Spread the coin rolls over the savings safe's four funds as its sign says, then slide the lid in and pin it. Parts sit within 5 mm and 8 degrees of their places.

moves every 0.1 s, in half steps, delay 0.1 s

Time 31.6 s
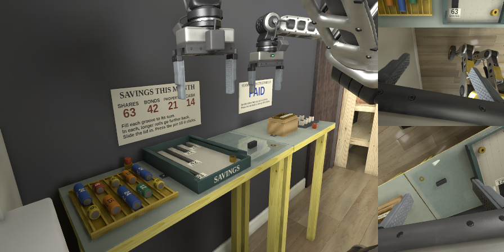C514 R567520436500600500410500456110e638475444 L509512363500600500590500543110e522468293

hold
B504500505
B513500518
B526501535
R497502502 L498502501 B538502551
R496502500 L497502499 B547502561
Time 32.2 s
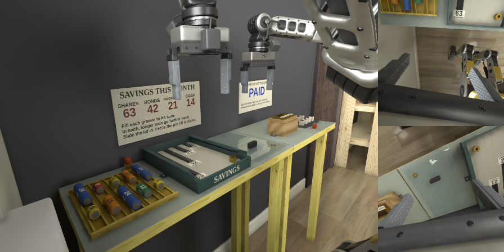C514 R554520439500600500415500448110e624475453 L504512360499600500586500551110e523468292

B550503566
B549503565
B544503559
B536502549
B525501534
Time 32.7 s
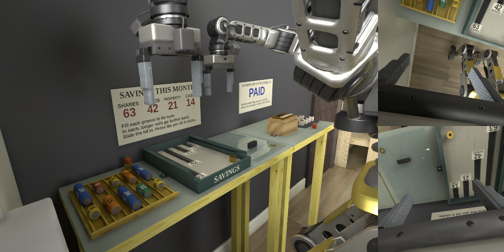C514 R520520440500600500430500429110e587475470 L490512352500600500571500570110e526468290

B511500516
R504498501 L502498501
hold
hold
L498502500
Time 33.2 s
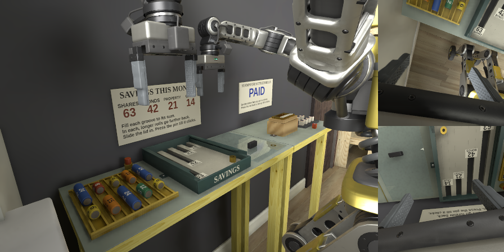C514 R519520440500600500431500428110e583475472 L490512351500600500570500571110e526468290

hold
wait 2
L498502500
L492506500
L484514502502500500500e481524498
L476524503504500501500e472542494
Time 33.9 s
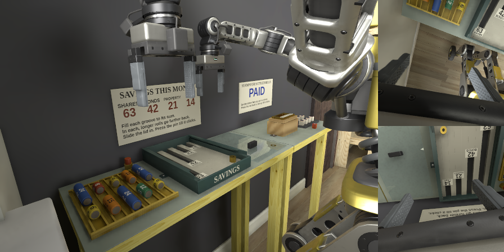C514 R519520440500600500431500428110e583475472 L488514351500600500570500571110e524470290

L466534506506500501500e467550497
L461544511506500501500e460560503
L459552520506502501500e453572509
L457558526e448578516
L459564534502504502500e445582527
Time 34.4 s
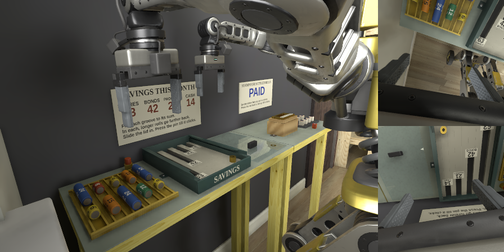C514 R519520440500600500431500428110e583475472 L479524355500600505571496571110e513487291

L461568546502504502500e446582535
L465566555502506502500e451580544
L473564560500506502500e454574548
L478558565501508504500
L484548565501508506500
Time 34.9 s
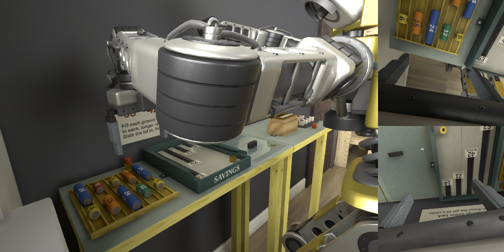C514 R519520440500600500431500428110e583475472 L469543370498600507575496567110e500508303

L492542561499508504500
L494532555499506504500
L496524544499506504500
L498516529
L500508516500502502500
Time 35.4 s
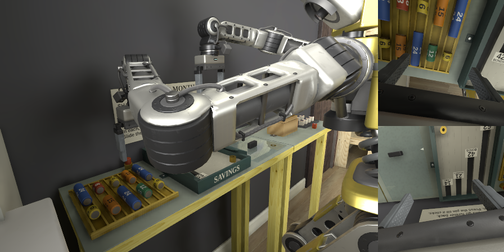C514 R519520440500600500431500428110e583475472 L468551383496600506578499562110e495518315

hold
hold
R509506504500510500500 L490510521500500500475
R520514508500520500494 L480522546500498500460
R530522514500528500500 L470536566500498500460
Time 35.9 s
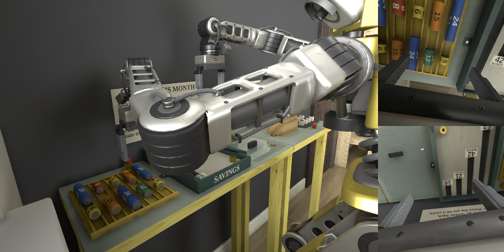C514 R520520440500600500427500431108e585475474 L466553387495600507578500562086e493521321

R534524515500532500496 L466546574500498502465
R539526516500536500500 L472552558
R539526516500538500496 L483550535
R538526514500536498500 L493532514
R536526514500536498496 L497512505
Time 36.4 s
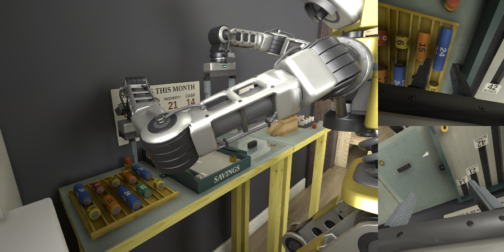C514 R530527444500600501410500457096e593476482 L460565401495600506578500563036e491528333

R539526516500536500500
R539526516500536500496
R539526516500536500500
R536526514500536500496
R538526514500536500500e533498519
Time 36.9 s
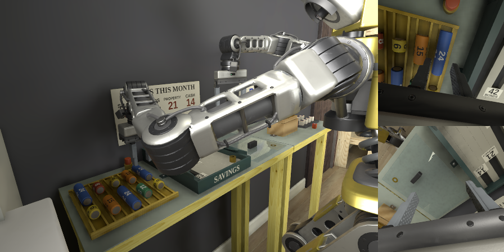C514 R541535449500600501400500493084e601478488 L460565401494600507578500563036e491528334

R539526516500538500496
R539526516500538500500
R536526514498536498496
R536526514500536498500
R539526516500536500496
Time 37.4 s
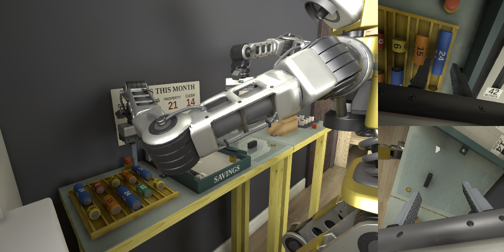C514 R551542453500600500404500528076e610479493 L460565401494600507578500563036e491528333

R539526516500536500500
R539526516500536500496
R536526514500536500500
R536526514500536500496
R539526516500536500500e535504508
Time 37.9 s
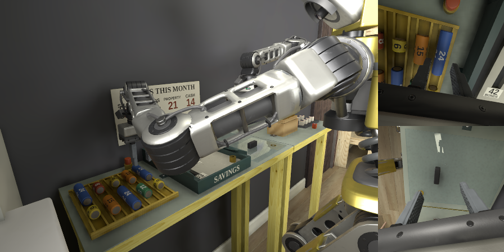C514 R560549456500600500417500555064e620481497 L460565401494600507578500563036e491528333

R539524516500536500500
R532520513500530500500
R523516509500522498500
R512510506500512498500
R504504501500504500497
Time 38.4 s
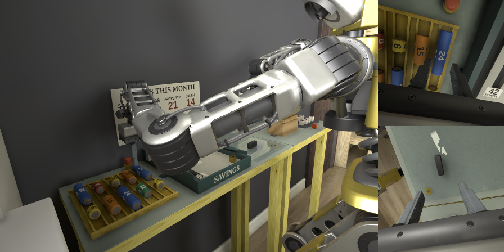C514 R569554460500600500435500576064e627483499 L460565401494600507578500563036e491528333

R500500500500500500497
R500500500500500500500
hold
hold
L495520505500500498500
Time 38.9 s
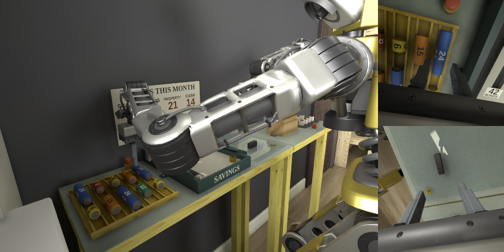C514 R569554460500600500435500576061e627483499 L460565401494600507578500563036e491528333

L492540508
L494544508
L497536505
L498522500
hold
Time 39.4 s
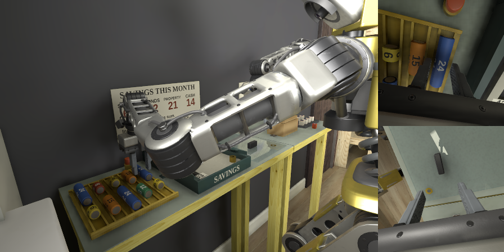C514 R569554460500600500435500576061e627483499 L458574403496600506578500563036e492531335

hold
L500498500500500500464
hold
hold
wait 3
L500474502
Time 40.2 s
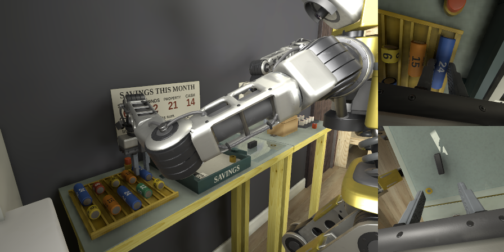C514 R569554460500600500435500576061e627483499 L458574403496600506578500563024e492531335

L501446504
L507422521
L518420541
L530444569
L539476588e492486572
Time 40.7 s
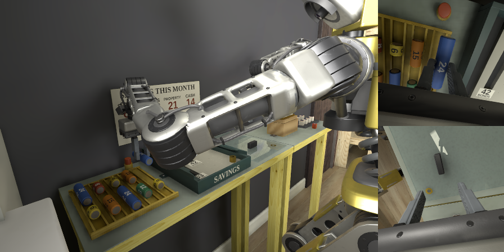C514 R569554460500600500435500576061e627483499 L462558411495600506577500563024e490527344

L542500595e496486573
L539510590500500502500e504494571
L530526567e510510553
L518536541e509514531
L506528517
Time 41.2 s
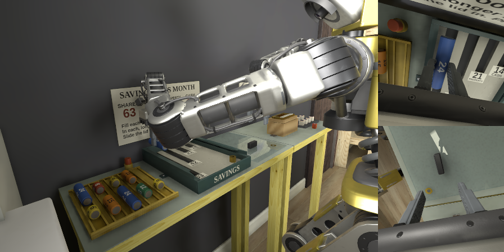C514 R569554460500600500435500576061e627483499 L471563431495600506578500563024e491527360

L501508504
hold
hold
L498512502
L497526503
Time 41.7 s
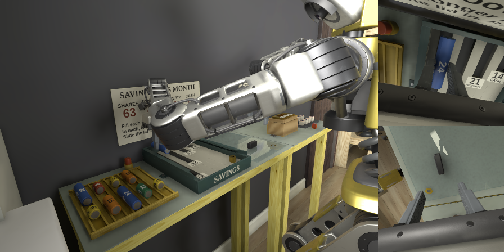C514 R569554460500600500435500576061e627483499 L471566432495600506578500563024e491527360

L495532505
L495528505
L498522502
L500518500
L500510498
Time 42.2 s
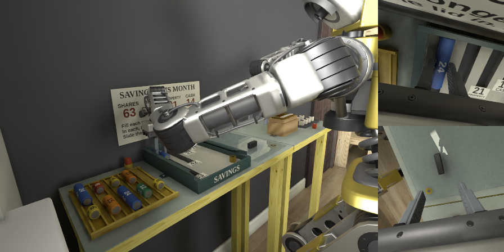C514 R569554460500600500435500576061e627483499 L470573433495600506578500563024e492530361

hold
hold
L500500500500500500510
L500500500500500500505
hold
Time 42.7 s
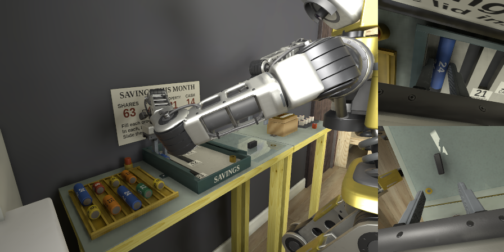C514 R569554460500600500435500576061e627483499 L470574433495600506578500563029e492530361

hold
hold
L500500500
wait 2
L500476500
L499450496
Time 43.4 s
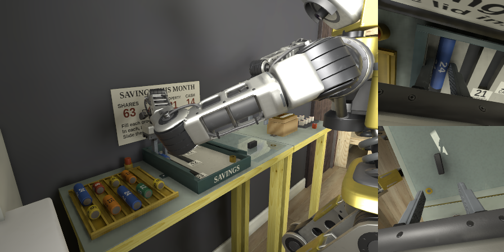C514 R569554460500600500435500576061e627483499 L470572433495600506578500563029e492530361

L494436475
L492442446500500500503
L488462421
L484488405
L483500399500500498500
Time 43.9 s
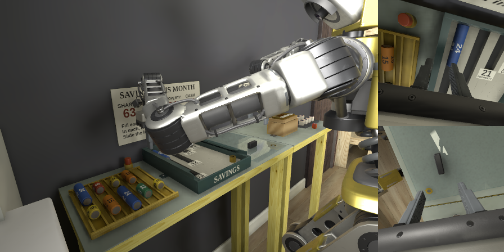C514 R569554460500600500435500576061e627483499 L467560417494600506578500563032e489526347

L483502399
L483502399
L483502399500500500503
L483502399e520466407
L483502401e524458410
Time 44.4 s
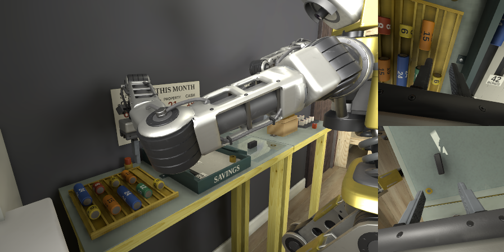C514 R569554460500600500435500576061e627483499 L462561387495600507578500563035e493521321

L483504401
L484508405
L487518425
L491528451
L495522477
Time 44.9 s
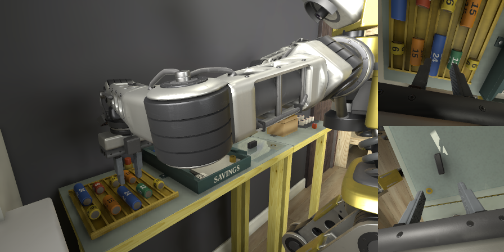C514 R569554460500600500435500576061e627483499 L458565368495600507578500563035e500510304

L498508492
hold
hold
L497520505
L492538510500498500500
L494544510
